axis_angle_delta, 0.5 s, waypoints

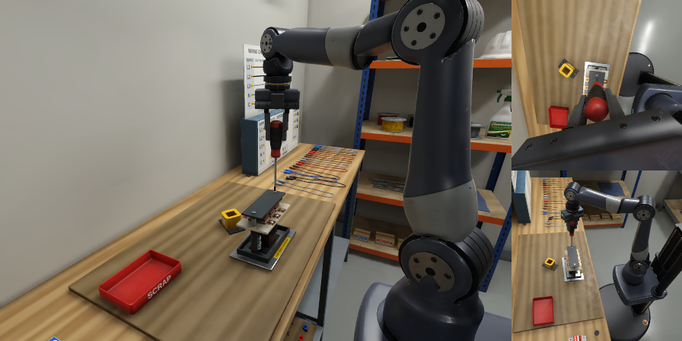R 441 -187 318, 0 1 -100, -93 -37 -1, 33. Base. Camera 194 477 489, 39 -85 -36, -91 -42 -1

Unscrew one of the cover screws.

position: -0.3 0.1 0.5; rotation: 0.00 0.00 -1.00 54.6; gripper: 0.0
base: 0.0 0.0 0.0
